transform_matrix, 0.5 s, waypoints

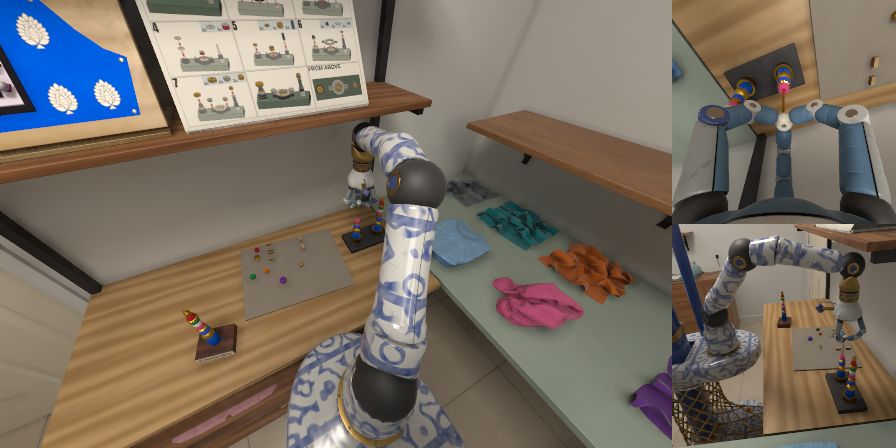R 549 -239 985, 0 0 -100, 78 62 0, 15, tips 0 -16 132, 14 7 132, -14 8 132. Base. Camera 14 115 1501, 65 -32 -69, -44 -90 0
matrix: -0.620 0.784 0.000 0.549 0.784 0.620 -0.001 -0.239 -0.001 0.000 -1.000 0.985; gripper: 0.015; thumb: 0.000 -0.016 0.132; index: 0.014 0.007 0.132; middle: -0.014 0.008 0.132
base: 0.000 0.000 0.000

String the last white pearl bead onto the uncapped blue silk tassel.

matrix: -0.620 0.784 0.000 0.546 0.784 0.620 -0.001 -0.238 0.000 0.000 -1.000 0.978; gripper: 0.001; thumb: 0.000 -0.015 0.131; index: 0.010 0.005 0.130; middle: -0.010 0.006 0.130
